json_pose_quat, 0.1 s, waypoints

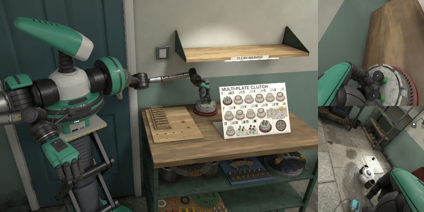R 485 -202 278, 13 2 -99, 97 21 13, 5, tips 15 32 125, 16 61 126, 7 43 74, -10 40 66, -21 39 59. L 141 842 103, -1 0 -100, -6 -100 0, 15, tips 18 -31 124, 24 -61 125, 7 -62 125, -10 -41 57, -21 -40 52. Base. Camera 1076 -389 801, -67 59 -44, 66 75 0
{"right": {"position": [0.485, -0.202, 0.278], "rotation": [0.046, 0.626, 0.777, 0.049], "gripper": 0.005, "thumb": [0.015, 0.032, 0.125], "index": [0.016, 0.061, 0.126], "middle": [0.007, 0.043, 0.074], "ring": [-0.010, 0.040, 0.066], "little": [-0.021, 0.039, 0.059]}, "left": {"position": [0.141, 0.842, 0.103], "rotation": [0.001, 0.999, -0.032, -0.006], "gripper": 0.015, "thumb": [0.018, -0.031, 0.124], "index": [0.024, -0.061, 0.125], "middle": [0.007, -0.062, 0.125], "ring": [-0.010, -0.041, 0.057], "little": [-0.021, -0.040, 0.052]}, "base": [0.000, 0.000, 0.000]}

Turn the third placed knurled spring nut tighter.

{"right": {"position": [0.485, -0.203, 0.278], "rotation": [0.045, 0.622, 0.780, 0.051], "thumb": [0.015, 0.033, 0.125], "middle": [0.006, 0.043, 0.074]}, "left": {"position": [0.141, 0.841, 0.104], "rotation": [0.001, 0.993, -0.114, -0.002], "gripper": 0.001, "thumb": [0.019, -0.063, 0.110], "index": [0.021, -0.046, 0.119], "middle": [0.005, -0.045, 0.117], "ring": [-0.010, -0.042, 0.056]}, "base": [0.000, 0.000, -0.001]}
